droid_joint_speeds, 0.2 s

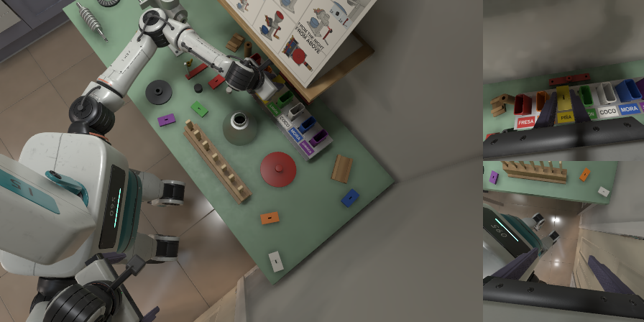R joints -10 141 64 108 154 -103 22, 250 -170 328, 0 0 -100, 64 -77 0, 128. L joints 95 65 -85 102 60 -91 75, 558 449 110, 43 38 -81, 66 -75 0, 31. Torso joints 291. Camera 474 -51 1063, -1 23 -97, 100 6 0

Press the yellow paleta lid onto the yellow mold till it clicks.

[0.00, 0.00, 0.00, 0.01, 0.00, 0.00, 0.00, 0.00, 0.00, 0.02, 0.01, 0.02, 0.00, 0.01, 0.01, 0.67, 0.001]
